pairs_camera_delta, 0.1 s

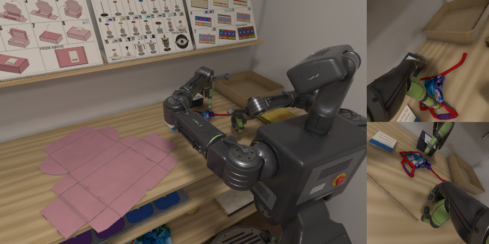R 252 42 1109, -4 82 56, -19 -56 81, 10, tips 18 29 106, 17 65 108, 6 43 74, -10 40 67, -21 39 60. L 136 -106 1218, 11 84 54, -1 54 -84, 96, tips 15 10 124, 22 -117 119, 4 -123 122, -16 -134 108, -36 -120 89. Base. Camera 1466, 2 -82 -57

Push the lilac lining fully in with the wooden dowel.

R: position x=-15 y=+15 z=-9 rotation rx=-0.2 ry=+4.9 rz=+3.4 grip=+1 thumb thumb_x=+0 thumb_y=+0 thumb_z=+0 index index_x=+0 index_y=+0 index_z=+0 middle middle_x=+0 middle_y=+0 middle_z=+1 ring ring_x=+0 ring_y=+1 ring_z=+0 little little_x=+1 little_y=+0 little_z=+0 | L: position x=+0 y=+0 z=+0 grip=-1 thumb thumb_x=+1 thumb_y=-1 thumb_z=+0 index index_x=+1 index_y=+1 index_z=+0 middle middle_x=+0 middle_y=+0 middle_z=+0 ring ring_x=+0 ring_y=+0 ring_z=+0 little little_x=-1 little_y=+0 little_z=+0
